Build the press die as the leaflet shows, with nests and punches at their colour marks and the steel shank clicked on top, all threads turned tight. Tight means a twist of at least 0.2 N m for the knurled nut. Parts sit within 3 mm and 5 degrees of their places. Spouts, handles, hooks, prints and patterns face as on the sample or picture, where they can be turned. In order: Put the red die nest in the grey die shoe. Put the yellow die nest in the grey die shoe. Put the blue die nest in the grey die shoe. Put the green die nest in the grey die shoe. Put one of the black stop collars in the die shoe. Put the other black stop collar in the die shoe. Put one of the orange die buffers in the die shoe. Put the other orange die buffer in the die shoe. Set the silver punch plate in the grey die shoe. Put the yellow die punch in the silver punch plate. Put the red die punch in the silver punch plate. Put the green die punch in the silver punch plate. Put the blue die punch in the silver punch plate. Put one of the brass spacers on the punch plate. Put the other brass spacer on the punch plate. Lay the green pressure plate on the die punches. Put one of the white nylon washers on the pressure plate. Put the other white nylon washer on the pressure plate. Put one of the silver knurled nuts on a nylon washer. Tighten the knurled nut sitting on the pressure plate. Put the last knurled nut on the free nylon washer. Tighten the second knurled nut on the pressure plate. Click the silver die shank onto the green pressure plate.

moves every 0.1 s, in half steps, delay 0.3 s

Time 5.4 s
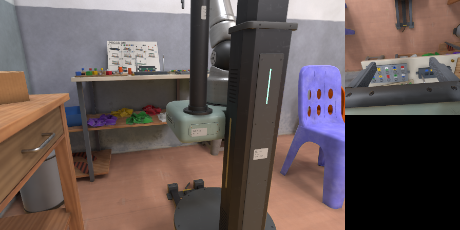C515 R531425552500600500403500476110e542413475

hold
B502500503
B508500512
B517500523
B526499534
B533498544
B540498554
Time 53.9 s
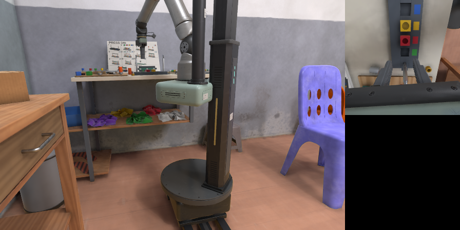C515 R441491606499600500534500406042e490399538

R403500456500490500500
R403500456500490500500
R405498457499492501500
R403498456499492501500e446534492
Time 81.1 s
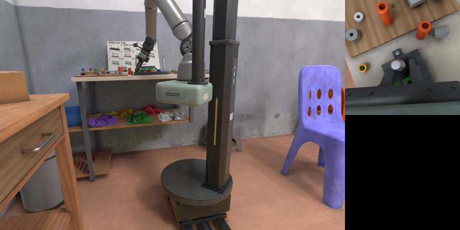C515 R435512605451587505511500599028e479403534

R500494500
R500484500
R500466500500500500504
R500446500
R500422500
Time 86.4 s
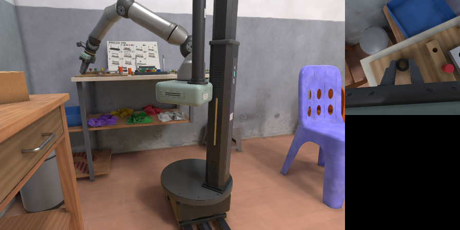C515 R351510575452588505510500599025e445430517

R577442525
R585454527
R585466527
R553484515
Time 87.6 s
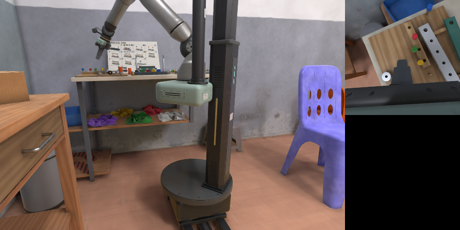C515 R375491583452588505510500599000e461411516

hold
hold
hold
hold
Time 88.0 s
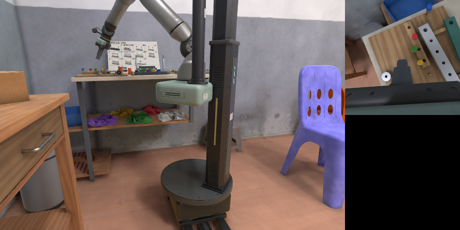C515 R375491583452588505510500599000e461411517

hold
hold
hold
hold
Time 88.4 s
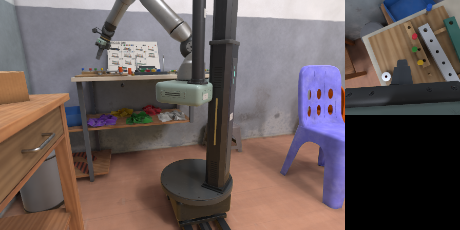C515 R375491583452588505510500599000e461411517

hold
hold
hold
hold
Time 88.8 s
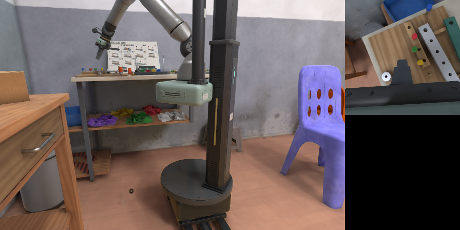C515 R375491583452588505510500599000e461411517

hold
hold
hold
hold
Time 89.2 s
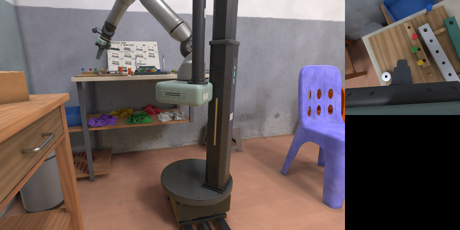C515 R375491583452588505510500599000e461411517

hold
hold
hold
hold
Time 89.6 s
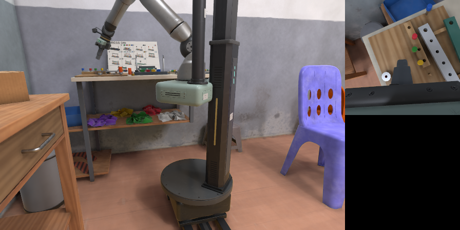C515 R375491583452588505510500599000e461411517

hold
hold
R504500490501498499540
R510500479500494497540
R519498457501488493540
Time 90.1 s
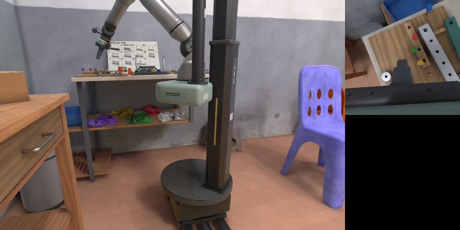C515 R375491583452588505510500599000e461411517

R528500437501484490513
R534498416503480489500
R543498408504476484500
R546496402504474484500
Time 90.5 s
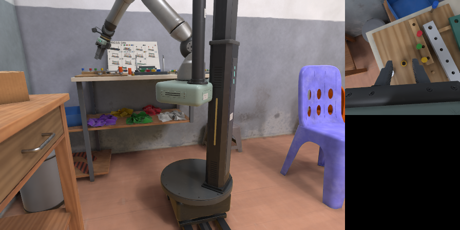C515 R378491576455589503504499600044e465407512

R544498400503474483500
R545500399503474483500
R545506399503474483500
R544520406503474483500
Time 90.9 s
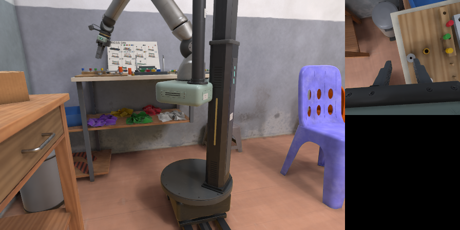C515 R388491555465594498485496599044e475400503

R540542413505474483500
R533568432504474484500
R523584453503474483500
R512584479503478486500
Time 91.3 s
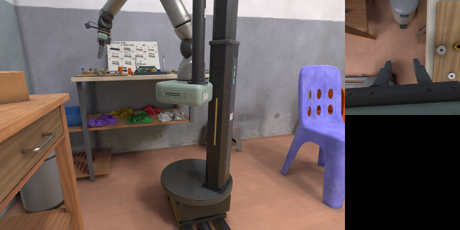C515 R397494533478597495465497594044e482396496

R507572490503482489500e452532489
R504550499501488493500e463524492
R500530500501494496500
R501512501
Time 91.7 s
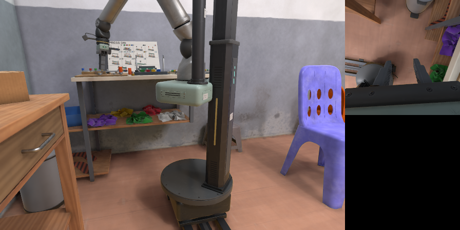C515 R402511524490599495448499586044e473402493

R500504500500498500500
hold
hold
hold
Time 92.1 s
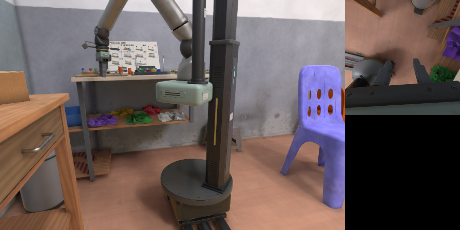C515 R402517524493600495444500583044e470404492

hold
hold
R499500501
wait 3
R507494507500502500500
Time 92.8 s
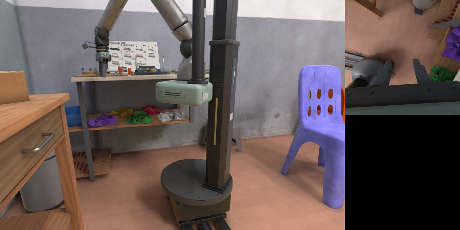C515 R402517524493600495444500583044e470404493

R514488517500506500500
R524478529499510499500
R536468543499512499500
R549458559500516500500
R555452567500520500500
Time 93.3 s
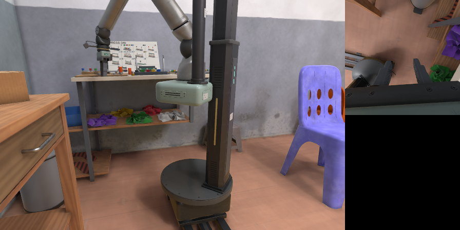C515 R404515527493600495447500584044e472402494

R559448571500520497500
R560448573500520497500
R562450571499522499500
R564452571500522497500
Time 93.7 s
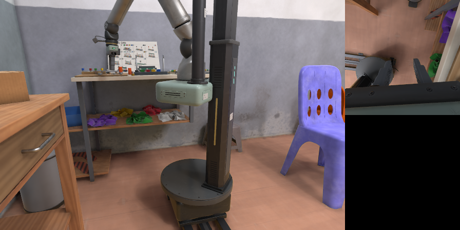C515 R415506540492600496458500591044e482396499

R567454569500520497500
R570456566501520499500
R576460566501522499500
R579464563499520499500
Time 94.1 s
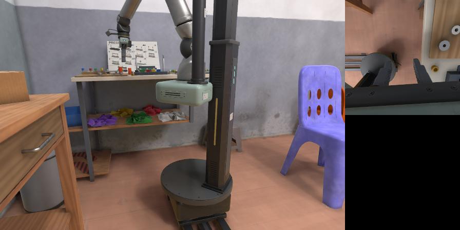C515 R430494557493600497474501596044e493391505

R581468560499520499500
R584470557500520497500
R587474554500520497500
R591476553500522497500
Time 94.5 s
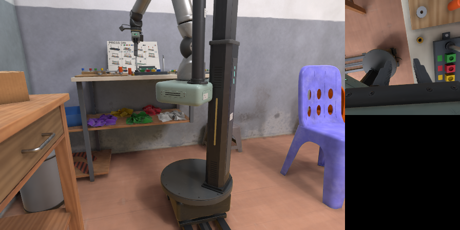C515 R447486571493600497489502599044e504388509

R594480547500522497500
R594486544500520500500
R597490541500520500500
R601492540500522497500
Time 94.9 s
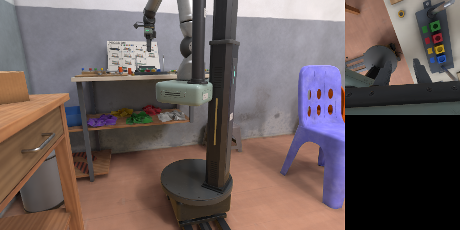C515 R467480583494600498506502600044e515386513

R602494536500522497500
R599498533500520497500
R602500533500520497500
R601500531500520497500
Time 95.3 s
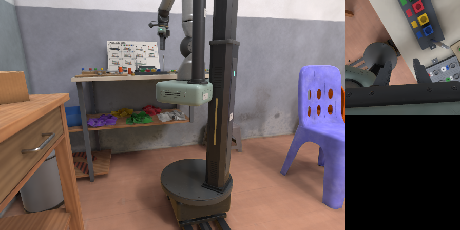C515 R489477592495600499523502597044e523386514

R605500527500520497500e453504510
R605500524500522497500
R602500521501522499500
R606502517500520500500
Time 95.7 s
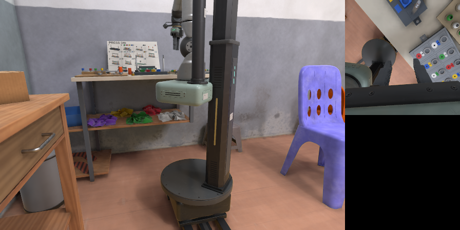C515 R513477599496600499538503593044e518386515

R606502511499520499500
R606504509500522497500
R606504500500520497500
R607502496500520497500
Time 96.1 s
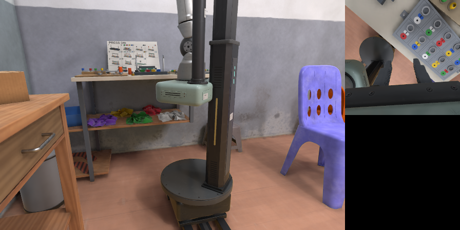C515 R536477603496600500552503585044e510389524

R607504490500522497500
R607504485500522497500
R606506480499520499500
R603506478500520500500
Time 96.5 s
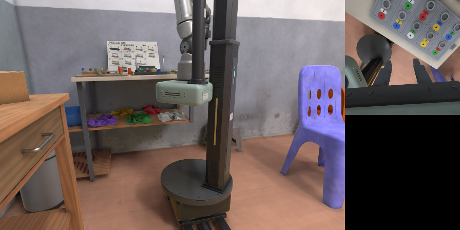C515 R560478603497600500566502575044e510392536

R603506472501520499500
R603504466500522497500
R601506462500522497500
R596508459500520497500
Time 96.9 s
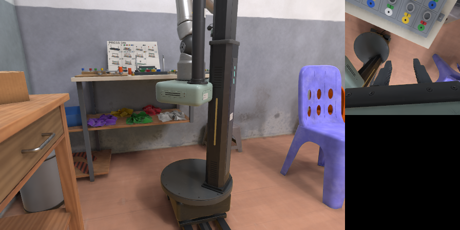C515 R584480598498600500577502564044e517396547

R596506456500520497500
R594506458499520499500
R583506464499518499500
R568506471501514499500
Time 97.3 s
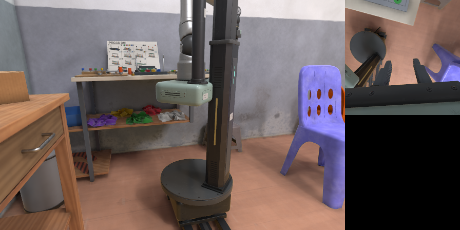C515 R606481589499600500586501550044e528400555

R545502480501510499500
R528502486499506499500
R513502496
hold
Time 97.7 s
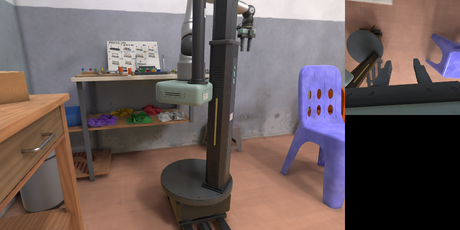C515 R623482581499600500592500539044e539404560

hold
hold
R500504500
R503514506499496501500
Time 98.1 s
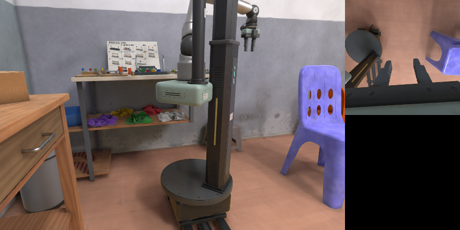C515 R626482580500600499593500538044e540405561

R506530511497492506500
R510548515494488509500
R512564520494482511500
R513584521495480514500
R513604518495478520500
